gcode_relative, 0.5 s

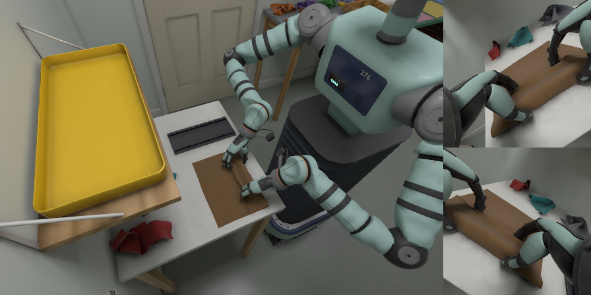R 429 -32 17, 0 30 -95, 100 0 0, 48, tips 13 10 105, 18 69 106, 4 71 105. L 428 78 17, 0 -29 -96, -100 0 0, 47, tips 13 -10 105, 18 -69 105, 3 -69 105. Base. Camera 676 338 709, -26 -54 -80, -92 40 3

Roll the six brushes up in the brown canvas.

T1 G91 G1 X-1.4 Y0.6 Z0.0 A0.0 B0.0 C0.0 S28.1
T1 M100 (thumb) -0.1 4.0 -1.0
T1 M100 (index) 0.1 -3.2 -1.0
T1 M100 (middle) 0.0 -4.2 -0.7
T2 G91 G1 X-1.5 Y0.0 Z-0.2 A0.0 B0.0 C0.0 S25.6
T2 M100 (thumb) 0.1 -6.8 -0.9
T2 M100 (index) 0.0 6.2 -0.5
T2 M100 (middle) 0.0 2.3 -0.8
